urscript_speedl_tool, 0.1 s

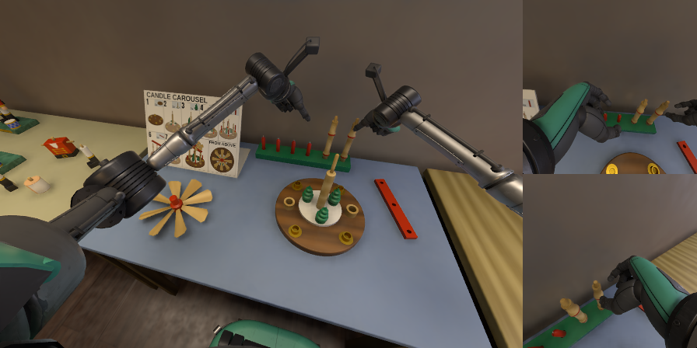R 313 346 530, -24 81 54, 91 0 41, 21, tips 15 22 124, 16 72 125, 6 44 74, -10 40 66, -22 39 60. L 118 288 524, 59 80 7, 12 -1 -99, 28, tips 15 -17 124, 15 -77 125, 6 -43 74, -10 -40 66, -22 -39 60. Base. Head 15 41. Camera 539, -2 72 69, 100 3 0

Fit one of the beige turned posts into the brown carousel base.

speedl(in_tool([0.003, 0.004, 0.090, 0.00, 0.00, 0.00]), a=5) # right
rq_move(215) # right
set_thumb([0.001, 0.016, 0.000]) # right
set_index([0.001, -0.016, 0.001]) # right
set_middle([0.000, 0.000, 0.000]) # right
set_ring([0.000, 0.000, 0.000]) # right
set_little([0.000, 0.000, 0.000]) # right
speedl(in_tool([0.000, 0.000, 0.000, 0.00, 0.00, 0.00]), a=5) # left
rq_move(180) # left
set_thumb([0.000, 0.000, 0.000]) # left
set_index([0.000, 0.000, 0.000]) # left
set_middle([0.000, 0.000, 0.000]) # left
set_ring([0.000, 0.000, 0.000]) # left
set_little([0.000, 0.000, 0.000]) # left
set_base([0.000, 0.000, 0.00])
set_head([0.00, 0.00])
